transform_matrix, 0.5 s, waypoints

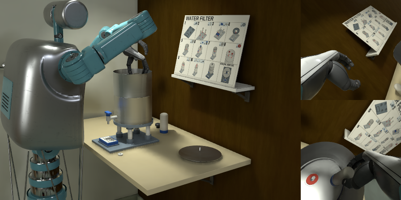R 459 -19 346, 0 0 -100, 88 -48 0, 36, tips 15 21 124, 25 71 125, 7 72 125. L 600 182 412, 43 -25 -87, -75 43 -50, 46, tips 15 -16 124, 24 -77 125, 6 -78 126. Base. Camera -395 -1467 618, 53 82 -23, 84 -54 1
right matrix: 0.481 0.877 -0.003 0.459 0.877 -0.481 0.003 -0.019 0.001 -0.004 -1.000 0.346; gripper: 0.036; thumb: 0.015 0.021 0.124; index: 0.025 0.071 0.125; middle: 0.007 0.072 0.125
left matrix: -0.501 -0.751 0.429 0.600 -0.865 0.434 -0.250 0.182 0.002 -0.497 -0.868 0.412; gripper: 0.046; thumb: 0.015 -0.016 0.124; index: 0.024 -0.077 0.125; middle: 0.006 -0.078 0.126
base: 0.000 0.000 0.000

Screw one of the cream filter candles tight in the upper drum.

right matrix: 0.481 0.877 -0.001 0.459 0.877 -0.481 0.002 -0.018 0.001 -0.002 -1.000 0.348; gripper: 0.043; thumb: 0.015 0.017 0.124; index: 0.025 0.075 0.126; middle: 0.007 0.076 0.126
left matrix: -0.501 -0.751 0.430 0.599 -0.865 0.434 -0.250 0.182 0.001 -0.497 -0.868 0.412; thumb: 0.015 -0.017 0.124
